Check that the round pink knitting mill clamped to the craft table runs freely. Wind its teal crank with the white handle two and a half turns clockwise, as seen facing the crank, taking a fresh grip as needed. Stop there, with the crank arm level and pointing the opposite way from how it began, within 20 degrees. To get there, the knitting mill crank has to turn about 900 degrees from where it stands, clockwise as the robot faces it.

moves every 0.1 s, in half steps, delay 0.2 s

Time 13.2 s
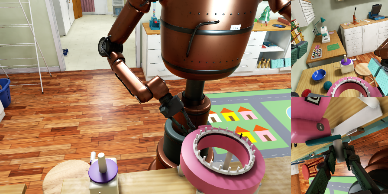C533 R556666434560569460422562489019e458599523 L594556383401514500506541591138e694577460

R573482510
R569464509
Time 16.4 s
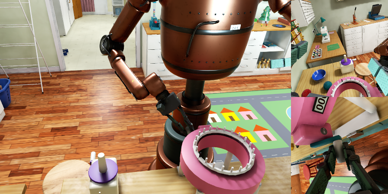C533 R552662433560568459422562489019e459599527 L593556383401515500506541591138e693577460

R582514514
R579492513
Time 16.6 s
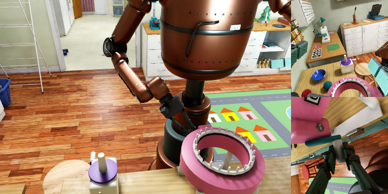C533 R556666434560569459422562489019e463601527 L593556383401515500506541591138e694577460

R575474513
R570454511
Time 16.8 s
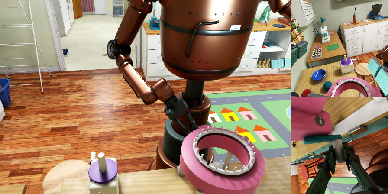C533 R562669435560569460422562489018e468604527 L594556383401515500506541591138e694577460

R558440510
R545432507
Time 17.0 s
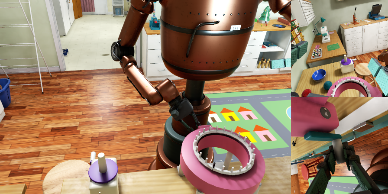C533 R568669436560570461422562490019e473606528 L594556383401514500506541591138e694577460

R532434507
R518444505 L498500501
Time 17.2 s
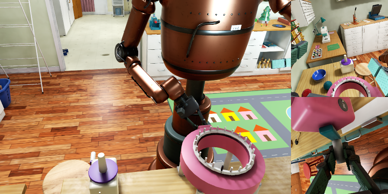C533 R573665436561569462422562490019e477607529 L594556383401514500506541591138e694577461

R511456504
hold
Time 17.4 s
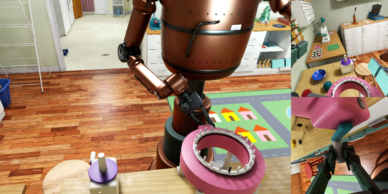C533 R576660437561569461422562489019e481608530 L594556383401514500506541591138e694577460

hold
R499494503
